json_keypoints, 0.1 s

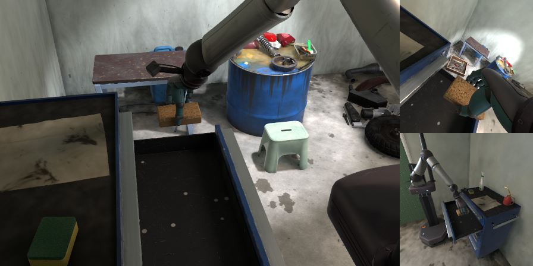R 581 390 983, -2 14 -99, 99 12 -1, 57, tips 14 9 124, 20 81 125, 4 80 125, -13 79 121, -27 83 109. Camera -349 480 1593, 80 -13 -59, -17 -99 0
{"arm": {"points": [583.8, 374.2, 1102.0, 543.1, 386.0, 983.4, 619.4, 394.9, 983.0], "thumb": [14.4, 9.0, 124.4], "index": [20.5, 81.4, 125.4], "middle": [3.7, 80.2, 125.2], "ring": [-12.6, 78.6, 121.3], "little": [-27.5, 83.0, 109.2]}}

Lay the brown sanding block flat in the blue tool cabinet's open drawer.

{"arm": {"points": [608.9, 344.8, 1047.0, 576.0, 357.5, 928.2, 637.4, 364.5, 928.0], "thumb": [14.2, 32.0, 121.5], "index": [21.1, 68.1, 123.4], "middle": [4.1, 72.9, 123.4], "ring": [-12.4, 75.8, 121.3]}}
